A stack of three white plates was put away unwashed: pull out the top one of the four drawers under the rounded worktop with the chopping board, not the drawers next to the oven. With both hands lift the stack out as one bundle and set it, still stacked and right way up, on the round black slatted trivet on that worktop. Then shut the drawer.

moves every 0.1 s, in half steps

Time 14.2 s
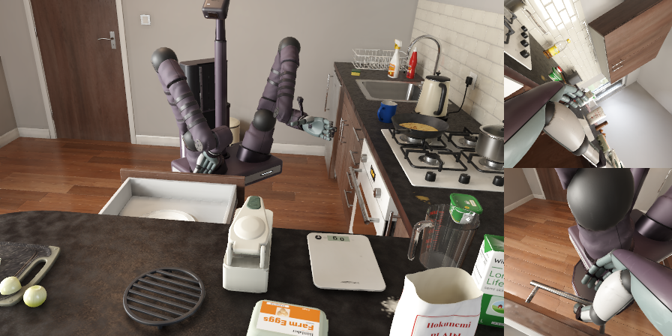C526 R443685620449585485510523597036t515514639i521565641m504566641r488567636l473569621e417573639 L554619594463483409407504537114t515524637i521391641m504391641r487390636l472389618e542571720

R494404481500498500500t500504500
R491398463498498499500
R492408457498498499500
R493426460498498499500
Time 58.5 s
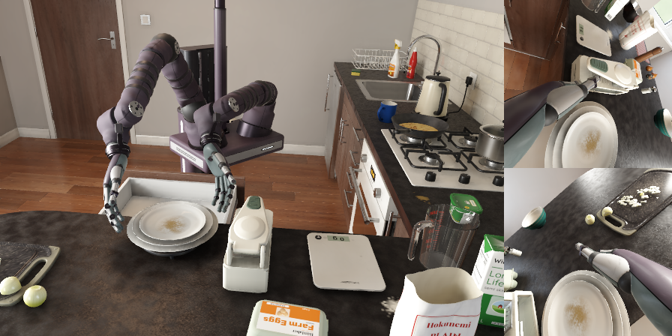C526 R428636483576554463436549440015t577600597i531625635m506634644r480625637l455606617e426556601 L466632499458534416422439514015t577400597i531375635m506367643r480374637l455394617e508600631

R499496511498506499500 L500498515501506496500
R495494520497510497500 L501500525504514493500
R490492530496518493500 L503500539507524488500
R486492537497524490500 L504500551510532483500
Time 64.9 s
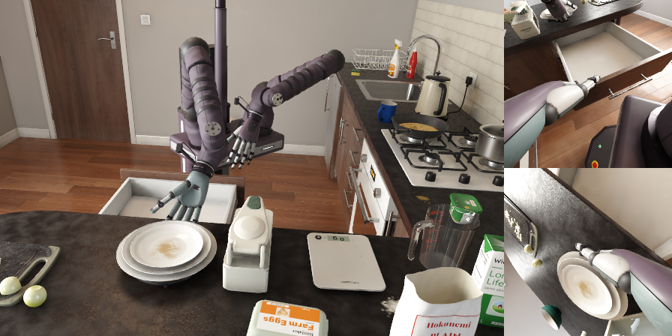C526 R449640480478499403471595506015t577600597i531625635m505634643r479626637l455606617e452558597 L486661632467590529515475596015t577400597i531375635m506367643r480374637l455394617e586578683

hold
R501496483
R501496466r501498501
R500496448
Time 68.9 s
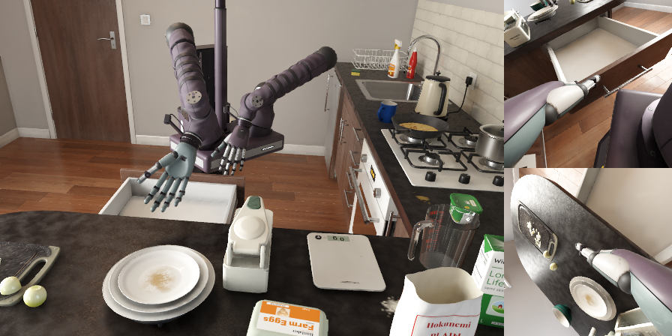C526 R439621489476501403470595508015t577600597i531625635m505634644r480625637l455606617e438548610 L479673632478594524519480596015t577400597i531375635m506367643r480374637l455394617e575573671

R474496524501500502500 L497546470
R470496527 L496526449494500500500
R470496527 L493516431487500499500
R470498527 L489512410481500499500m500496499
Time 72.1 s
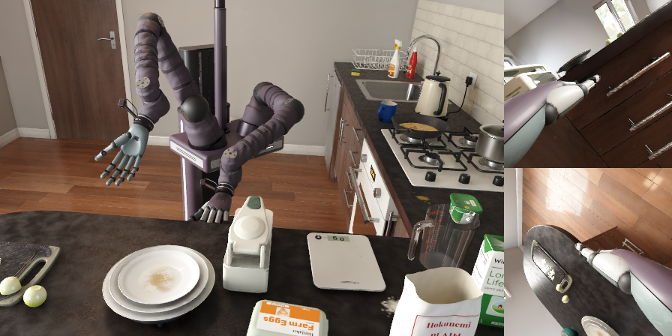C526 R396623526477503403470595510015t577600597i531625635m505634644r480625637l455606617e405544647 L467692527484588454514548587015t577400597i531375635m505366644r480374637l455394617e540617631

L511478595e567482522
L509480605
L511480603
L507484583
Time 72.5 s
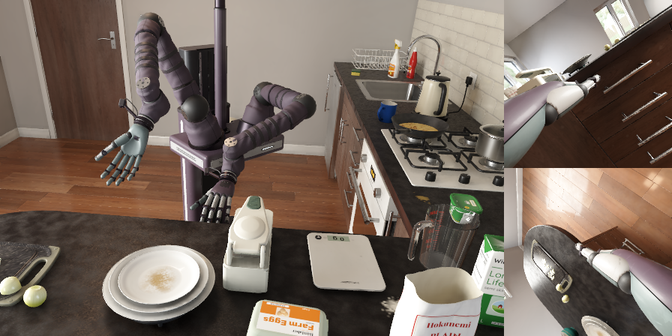C526 R396623526477503403470595510015t577600597i531625635m505634644r480625637l455606617e405544648 L469689544484587454514548586015t577400597i531375635m505366644r480374637l455394617e552613635

L505490561
L502494535
hold
hold
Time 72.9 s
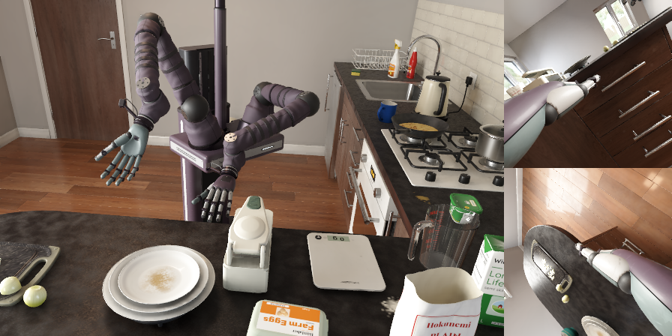C526 R396623526477503403470595510015t577600597i531625635m505634644r480625637l455606617e405544647 L469688550484588454514548587015t577400597i531375635m505366644r480374637l455394617e556611637

hold
R499496513i502515492m500517491r498516491l497512494 L502494516i502485492m500483491r498484492l497487493
R500496523i504531478m500529481r497527482l493524483 L505490532i504471481m500470480r497473482l494476483
R503496532i504532473m500531476r496530477l493526478 L504486545i505468474m500465471r496471477l493473478e522494512
R504498534i503520479m500521481r497520482l495517482 L504486549501500502500i503480479m500477477r497481482
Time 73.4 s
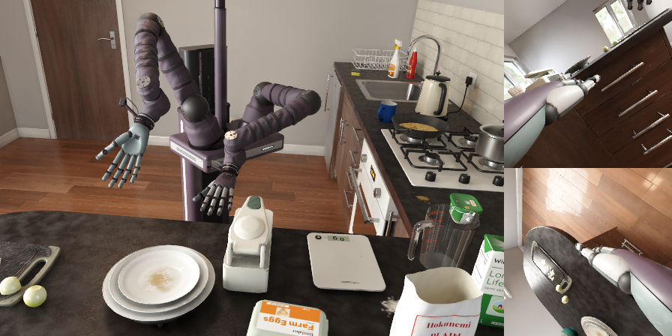C526 R396623529477503403471595510043t577600597i535654615m506662625r477652619l449630601e404544650 L470687554484587454514548587044t577400597i535346616m505336624r477347619l449370601e558610638

R504498534m500513485r498512487e479510529 L504488549m500489487r498488486l498493491
R503498532r499506493 L506488548
R504498530m500503496r500503496 L504488545i500499499r500497496
R501498527 L505490538
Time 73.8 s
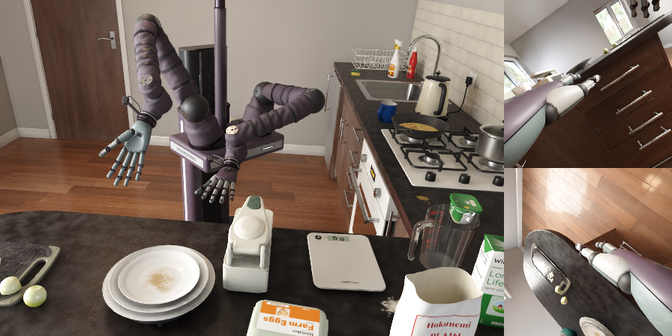C526 R397623534477503403470595510054t577600597i537662605m506675610r475665606l447637592e400546656 L471685562483587455514548587054t577400597i536338605m505325611r475335606l448365596e562609641

R503498518 L503492526
hold
hold
hold
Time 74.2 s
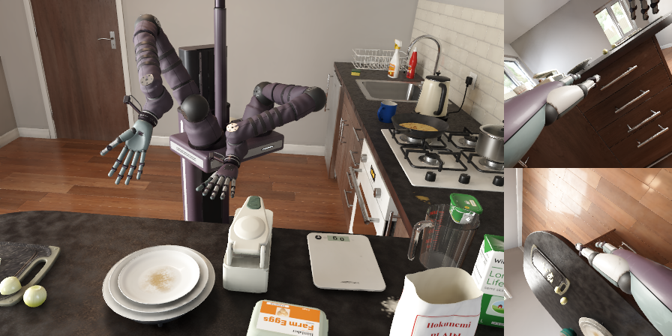C526 R397623536477503403470595510054t577600597i537662605m506675611r475665606l447637592e400547657 L471684565483588455514548587054t577400597i536337605m505325611r475335606l448365596e563608642

hold
hold
hold
hold
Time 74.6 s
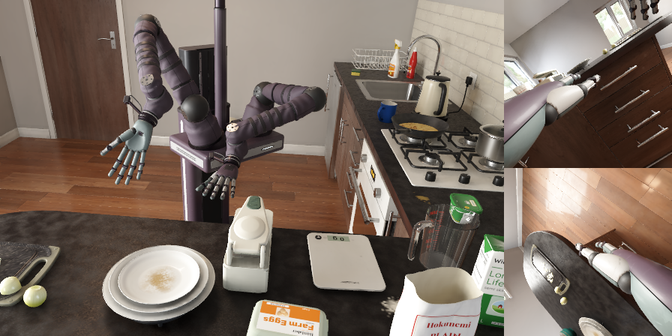C526 R397623536477503403470595510054t577600597i537662605m506675611r475665606l447637592e400546657 L471684565483588455514547587054t577400597i536337605m505325611r475335606l448365596e563608642

hold
hold
hold
hold
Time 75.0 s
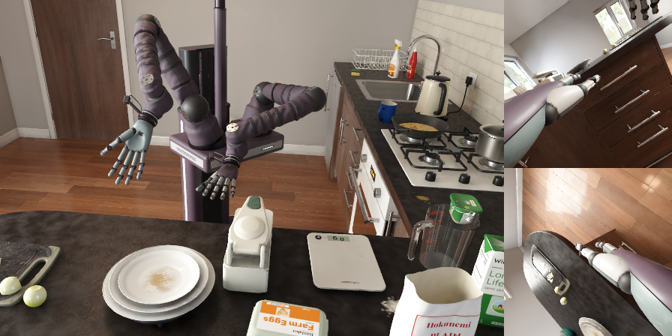C526 R397623536477503403470595510054t577600597i537662605m506675611r475665606l447637592e400546657 L471684565483588455514547587054t577400597i536337605m505325611r475335606l448365596e563608642

done
